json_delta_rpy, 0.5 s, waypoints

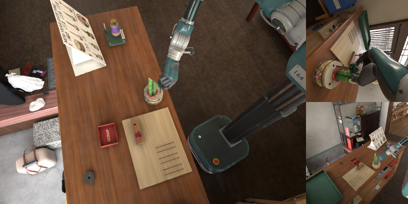R 387 -351 158, 60 -13 -79, 24 97 1, 18, tips 15 24 124, 15 69 125, 6 44 65, -10 42 58, -22 41 52. Base. Camera 655 34 968, -21 -36 -91, -88 48 1

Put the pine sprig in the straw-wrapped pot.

{"arm": {"position": {"x": -0.4, "y": -0.3, "z": -2.6}, "rotation": {"roll": -0.1, "pitch": 0.0, "yaw": -0.1}, "grip": 0.03, "thumb": {"thumb_x": 0.2, "thumb_y": 5.6, "thumb_z": -1.0}, "index": {"index_x": 0.6, "index_y": -5.6, "index_z": -1.0}, "middle": {"middle_x": 0.0, "middle_y": 0.1, "middle_z": 0.0}, "ring": {"ring_x": -0.1, "ring_y": 0.1, "ring_z": -0.1}, "little": {"little_x": 0.3, "little_y": 0.0, "little_z": -0.1}}}
